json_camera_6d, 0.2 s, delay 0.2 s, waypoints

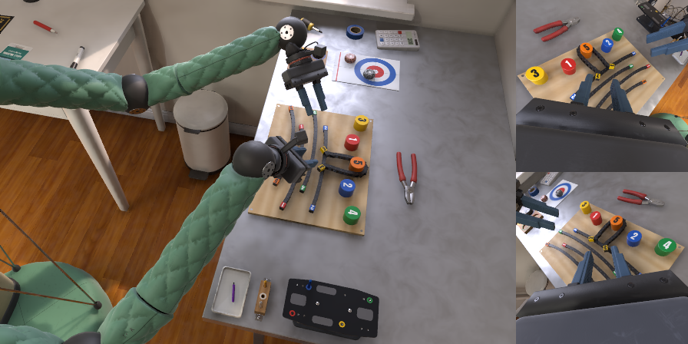R 120 -36 1020, 62 -7 78, 60 68 -41, 33. L 157 -171 1118, 34 94 8, -88 35 -32, 33. Camera 935, 1 -58 -82
{"right": {"position": [0.120, -0.036, 1.020], "rotation": [0.506, -0.725, -0.466, 0.600, 0.685, -0.413], "gripper": 0.033}, "left": {"position": [0.157, -0.171, 1.118], "rotation": [0.324, -0.038, -0.945, -0.883, 0.346, -0.316], "gripper": 0.033}}

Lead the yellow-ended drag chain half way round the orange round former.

{"right": {"position": [0.114, -0.036, 1.010], "rotation": [0.507, -0.725, -0.466, 0.602, 0.684, -0.411], "gripper": 0.033}, "left": {"position": [0.154, -0.182, 1.116], "rotation": [0.326, -0.035, -0.945, -0.884, 0.343, -0.318], "gripper": 0.033}}
